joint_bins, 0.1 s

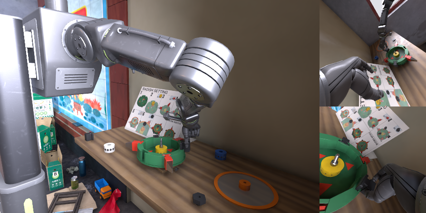R joints 20 79 -55 122 40 -35 31, 407 -287 100, 1 -2 -100, 89 46 0, 12, tips 13 21 104, 13 55 105, 6 38 53, -8 35 48, -18 35 43. L joints 97 50 -85 107 112 -64 -24, 470 97 370, 0 0 -100, -17 99 0, 33, tips 12 -7 104, 12 -70 105, 5 -36 62, -8 -34 55, -18 -33 50. Torso joints 809. Base. Camera -192 -699 407, 71 67 -21, 69 -72 2

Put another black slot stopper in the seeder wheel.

127 127 128 128 125 127 129 0 128 128 128 128 128 128 128 128 128 128 128 128 128 128 128 128 128 128 128 128 128 128 105 128 128 128 128 128 128 128 128 128 128 128 128 128 128 128 128 128 128 128
